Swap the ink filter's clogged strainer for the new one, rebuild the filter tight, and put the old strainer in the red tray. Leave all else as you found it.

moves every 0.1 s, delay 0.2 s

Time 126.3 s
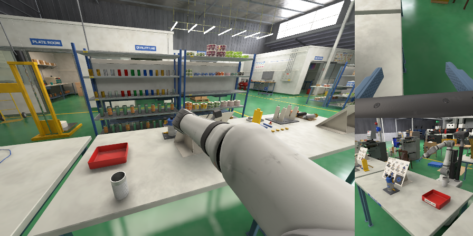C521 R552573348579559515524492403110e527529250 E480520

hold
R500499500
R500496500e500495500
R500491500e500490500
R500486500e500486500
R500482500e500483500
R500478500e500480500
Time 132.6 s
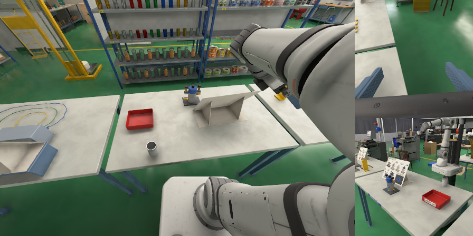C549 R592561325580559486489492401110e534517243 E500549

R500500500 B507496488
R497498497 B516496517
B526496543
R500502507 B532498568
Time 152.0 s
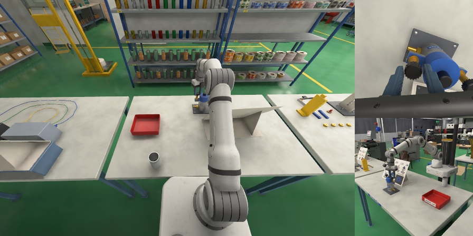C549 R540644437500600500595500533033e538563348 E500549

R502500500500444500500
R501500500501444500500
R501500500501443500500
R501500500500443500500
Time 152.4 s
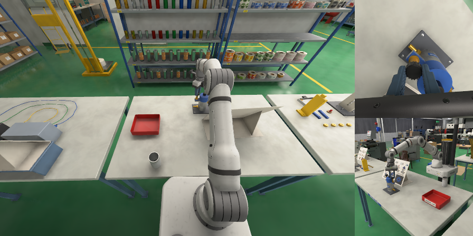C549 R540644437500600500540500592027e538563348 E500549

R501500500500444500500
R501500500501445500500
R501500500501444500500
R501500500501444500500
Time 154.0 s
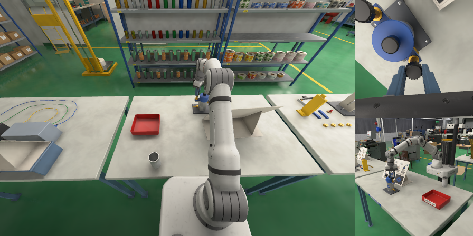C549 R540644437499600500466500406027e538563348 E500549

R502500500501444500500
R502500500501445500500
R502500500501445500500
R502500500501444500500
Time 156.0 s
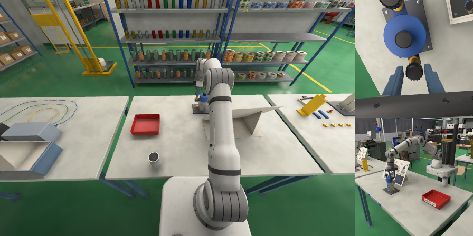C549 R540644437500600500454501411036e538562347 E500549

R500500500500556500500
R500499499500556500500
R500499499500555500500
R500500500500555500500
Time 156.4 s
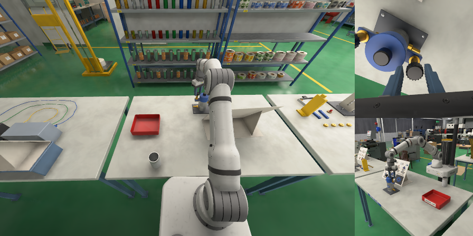C549 R540644437500600500407500464036e538562347 E500549

R500500500500556500500
R500500500500556501500
R500500500500555501500
R500500500499555500500
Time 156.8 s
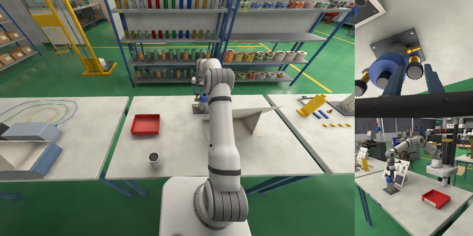C549 R540644437500600500415500553036e538562347 E500549

R500499500499556500500
R500499500500556500500
R500499499500556500500
R500500499500555500500
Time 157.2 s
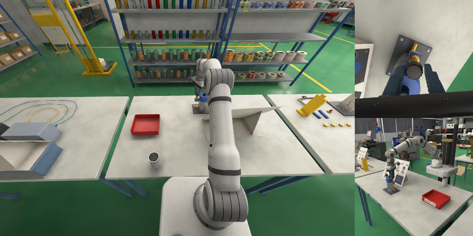C549 R540644437500600500482500598036e538563347 E500549

R500500500500555500500
R500500500500556500500
R500500500500556500500
R500500500500555500500
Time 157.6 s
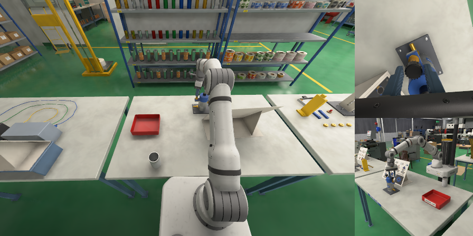C549 R540644437500600500560500580036e538562347 E500549

R500500500500548500464
R500499500500510500500
R500499499500469500500
R502499500500448500500
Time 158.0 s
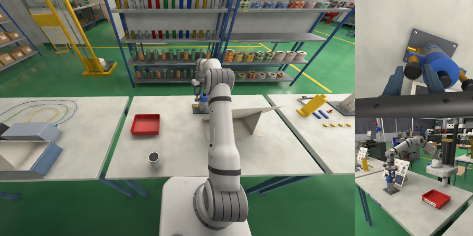C549 R540644437500600500593500537029e538563348 E500549

R502499500500444500500
R502499500501443500500
R501499500501443500500
R502499500501444500500
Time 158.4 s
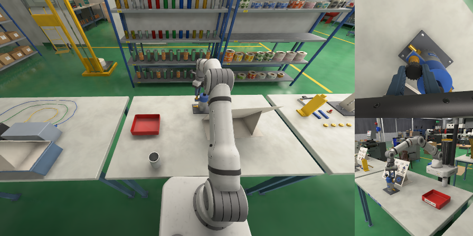C549 R540644437500600500539500592028e538563348 E500549

R502499500501444500500
R502499500501444500500
R502499500501444500500
R502499500501443500500
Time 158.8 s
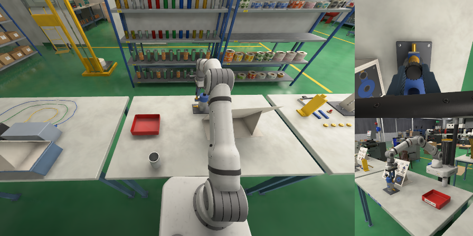C549 R540644437500600500469500595028e538563348 E500549

R502499500501443500500
R502499500501444500500
R502499500501444500500
R502499500501444500500
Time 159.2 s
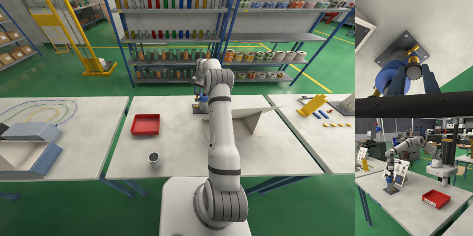C549 R540644437500600499405500532028e538563348 E500549

R502499500501444501500
R502499500501443501500
R502499500501443500500
R502499500501444500500
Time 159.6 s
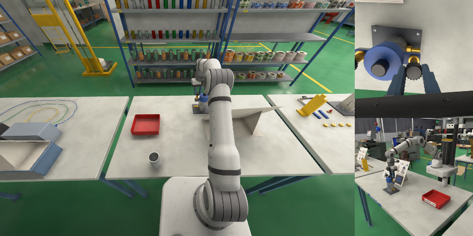C549 R540644437500600500408500461028e538563348 E500549

R502499500500444500500
R502499500500444500500
R502499500501444500500
R502499500501444500500
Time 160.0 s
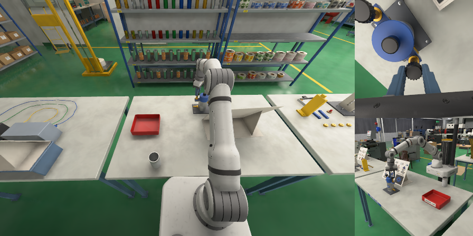C549 R540644437500600500466500406028e538563348 E500549

R502499500501443500500
R502499500501443500500
R502499500501444500500
R502499500501444500500
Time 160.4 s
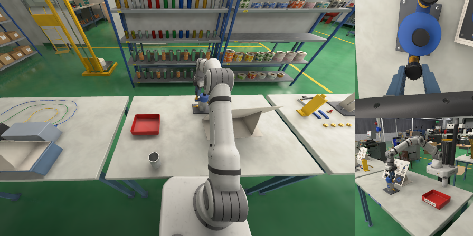C549 R540644437500600500546500411028e538563348 E500549

R502499500501448500500
R502499500501467500500
R502499500501487500500
hold
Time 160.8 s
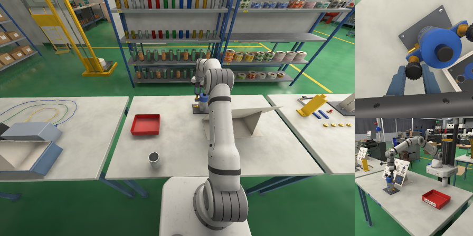C549 R540644437500600499595499468028e538563348 E500549

hold
R502499500500523501515
R502499500500546501508
R501499500500555500500
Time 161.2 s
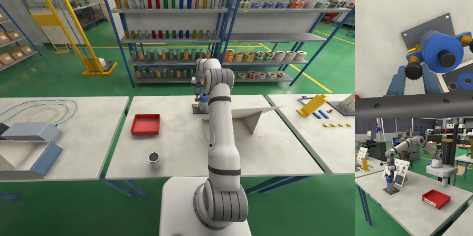C549 R540644437500600500595500469028e538563348 E500549

R499500500500555500500
R499500500500555500500
R501500499500556500500
R501499499500556500500
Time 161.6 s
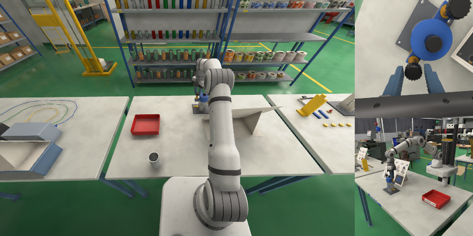C549 R540644437500600500534500406036e538563348 E500549

R500499500499556500500
R500500500499556500500
R500501500500555500500
R500500500500555500500
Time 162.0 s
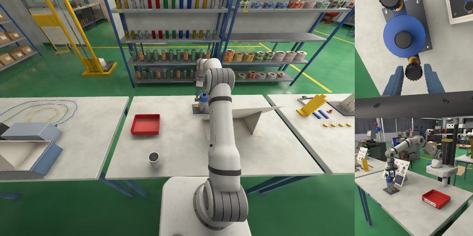C549 R541644437500600500454500411036e538563347 E500549

R499499499499556500500
R500500500499556500500
R500500500500555500500
R500499500500555500500
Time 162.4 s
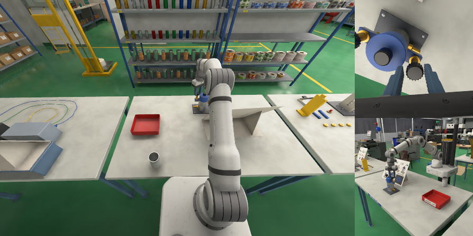C549 R540644437500600500407500464036e538563348 E500549

R500499499500556500500
R500500500500556500500
R500500500500555500500
R500500500500555501500
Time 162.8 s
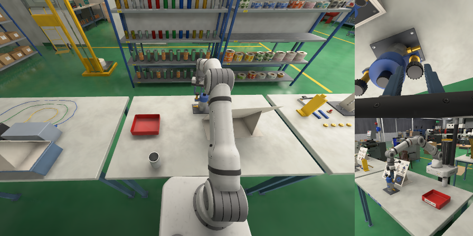C549 R541644437500600500415500553036e538562347 E500549

R500500499500556501500
R500499499499556500500
R500499500499556500500
R500500500500556500500
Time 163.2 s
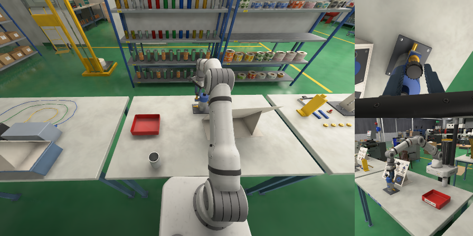C549 R540644437500600500472500596036e538562347 E500549

R500500500500555500500
R500499500500555500500
R500500500500556500500
R500500500500556500500
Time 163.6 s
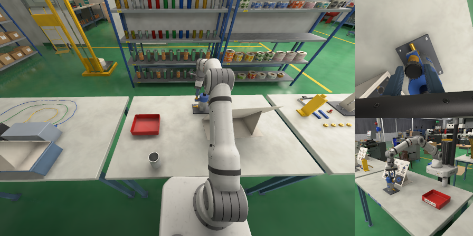C549 R540644437500600500551500586036e538563348 E500549

R500499499500548500465
R500499500500509500500
R500499500500468500500
R501499500500448500500
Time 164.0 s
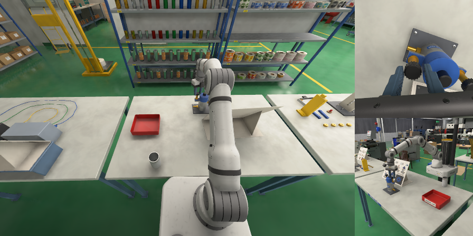C549 R540644437500600500595500532030e538562347 E500549

R501499500501443500500
R501499500501442500500
R501499500501443500500
R501499500501444500500
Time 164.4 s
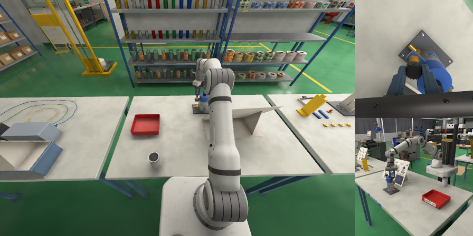C549 R540644437500600500538500593027e538562347 E500549

R501499500501444500500
R501499500501444500500
R501498500501444500500
R501498500501444500500
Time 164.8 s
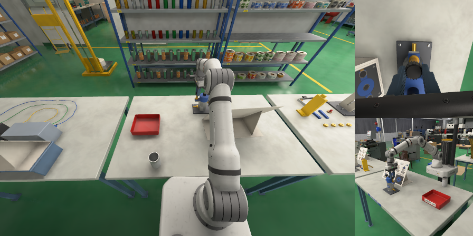C549 R540644437500600499457501590027e538563348 E500549

R501498499501444500500
R501498499501444500500
R501498499501444501500
R501498499501444501500
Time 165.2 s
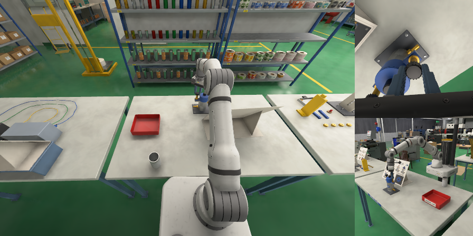C549 R540644437500600500404501529027e538563347 E500549

R501498499501443500500
R502497499500443500500
R502497499500444500500
R501498499501444500500
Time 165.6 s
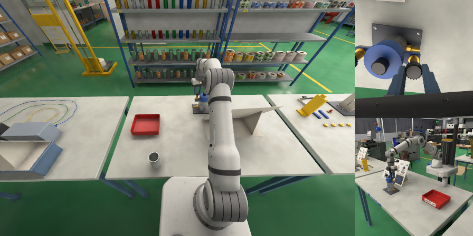C549 R540644437500600500414500448027e538562347 E500549

R501499500501444499500
R501499500500444499500
R501499500500444499500
R501499500501444500500
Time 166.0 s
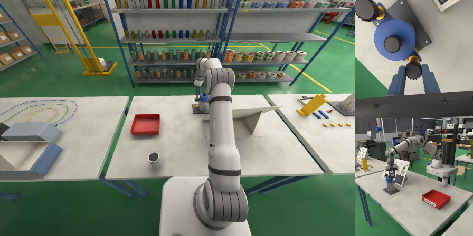C549 R540643437500600500480500402027e538562347 E500549

R501499499501448500500
R501499500500467499500
R501499500500488499500
hold
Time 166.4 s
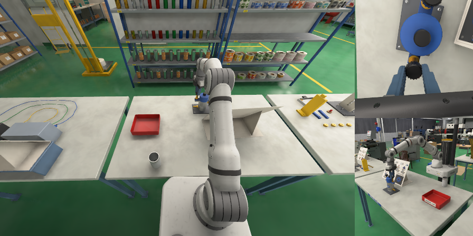C549 R540643437500600500548500412027e538562347 E500549

hold
R501487500500508500500
R499474500500517499500
R488468501500529499500
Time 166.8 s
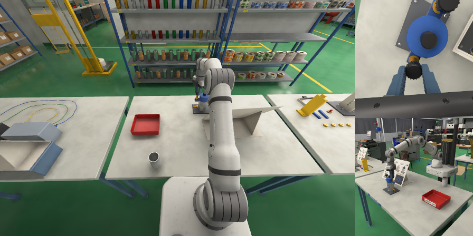C549 R540643437499600500548500412027e538562347 E500549

R474472503500538500500
R460489506500544500500
R454508506499548500500
R456526505499550500500
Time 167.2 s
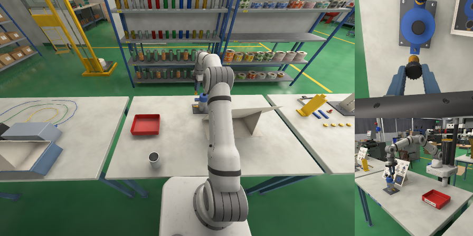C549 R533631439500600501504501400027e533561347 E500549

R463538504500551501500
R472545503500551501500
R479549502500551500500
R485551502500550500500
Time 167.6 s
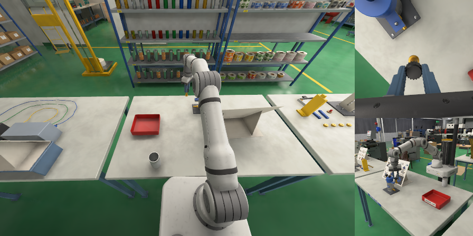C549 R516643441500600500435500424027e525569351 E500549

R491550501500548500500
R496541500500540500500
R498531500500529500500
R499516499501516500500
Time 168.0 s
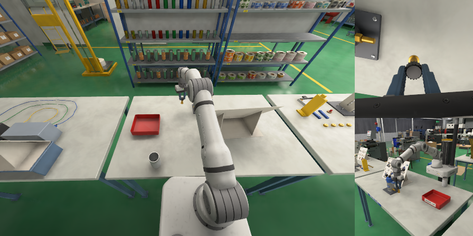C549 R510667442500600499400500491027e522579355 E500549

hold
hold
hold
R500504500
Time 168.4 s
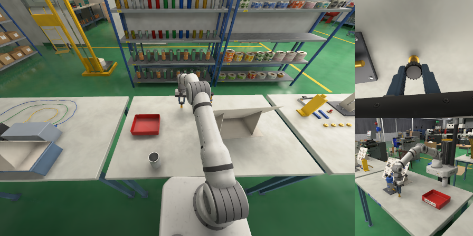C549 R510671442500600500400500505027e522580355 E500549

R500508500
R500508500
R500506500
R500504500
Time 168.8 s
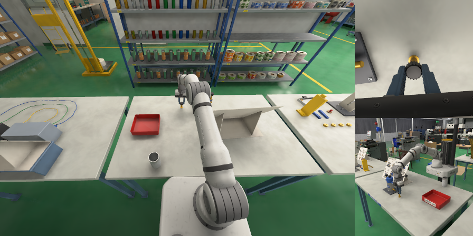C549 R510673442500600500400500505027e522582356 E500549

R500502500500500501515
R500502500500500501512
R500502500500500500500
hold
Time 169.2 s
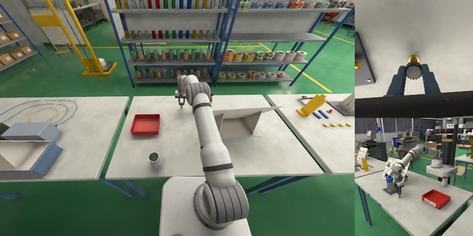C549 R510675442499600500400499505032e522583356 E500549

hold
R500499499
hold
hold
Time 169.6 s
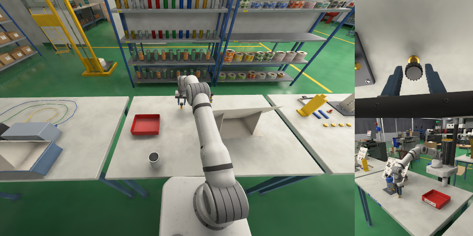C549 R510675442500600500400500505039e522583356 E500549

R500489500500505500500
R500478500500512500500
R502467500500526500500
R506462500499539500500
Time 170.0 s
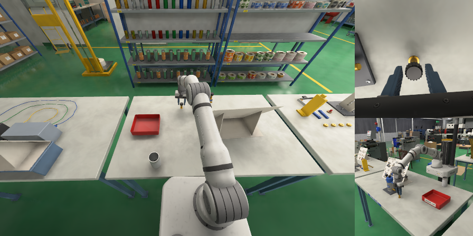C549 R510671442500600500401500514039e522580355 E500549

R513462499499545500500
R521465499500546500500
R528469498500547500500
R532473498499547500500
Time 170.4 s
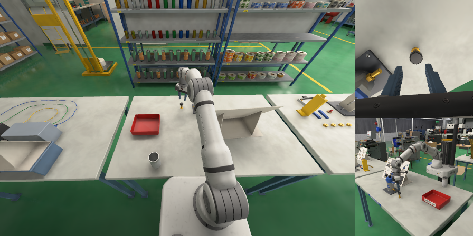C549 R515655442500600500427500569039e525573352 E500549

R535477498499547500500
R537479498500547500500
R538482498500546500500
R539484498500546500500
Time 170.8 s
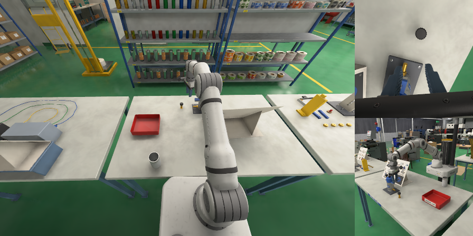C549 R530645441500600500489500599039e533567350 E500549

R539486498499547500500
R540487497499547500500
R541489497500547500500
R541491498500546499500
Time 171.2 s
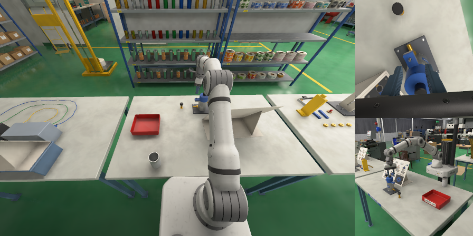C549 R547638439499600500555501583039e541564348 E500549

R541493498500546499500
R539497498500544500500
R531501498500536500500
R520505498499525500500
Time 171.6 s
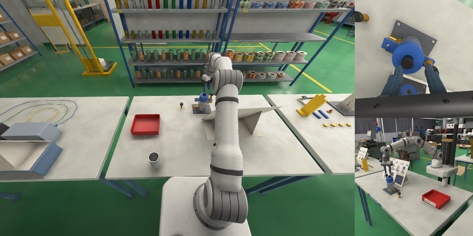C549 R564636438500600500595500530039e549564347 E500549

R509504500500513500500
R503502500
hold
hold
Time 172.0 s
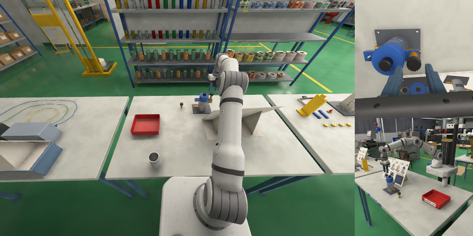C549 R569637438499600500600501506039e552565347 E500549

R500507499
R499514498
R499517499
R500515500
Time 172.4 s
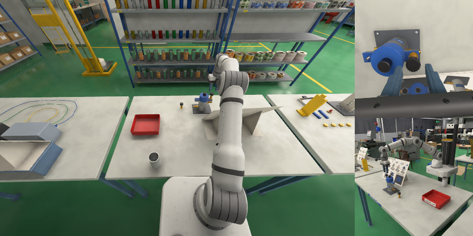C549 R569640438500600500600500507039e552565348 E500549

R500510500
R500505499
R500502499
hold
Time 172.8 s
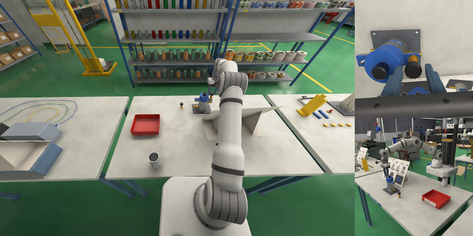C549 R569645438500600500600500507039e552566348 E500549

hold
R500499500500501500461
hold
hold
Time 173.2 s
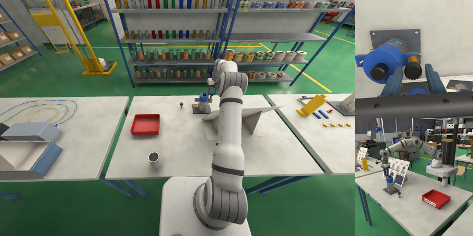C549 R569645438500600500600500506036e552567348 E500549

hold
hold
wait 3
R501500500500477499500
R501500500500454499500
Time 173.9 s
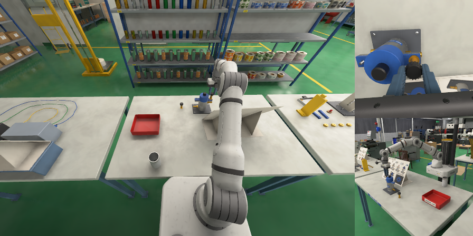C549 R569645438500600500600500506028e552567348 E500549

R501500500500444499500
R501500500500444499500
R501500500501444500500
R501500500501445500500
